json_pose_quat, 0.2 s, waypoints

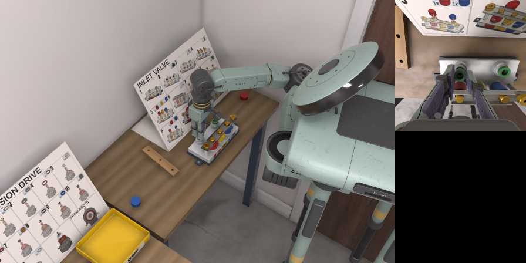R 559 -155 847, 0 0 -100, -25 -97 0, 22. Base. Camera 175 967 2178, 22 -63 -75, -94 -35 2
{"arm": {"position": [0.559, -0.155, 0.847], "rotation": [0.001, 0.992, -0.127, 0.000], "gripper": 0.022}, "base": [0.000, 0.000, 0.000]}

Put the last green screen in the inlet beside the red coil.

{"arm": {"position": [0.559, -0.155, 0.845], "rotation": [0.001, 0.992, -0.128, 0.001], "gripper": 0.011}}
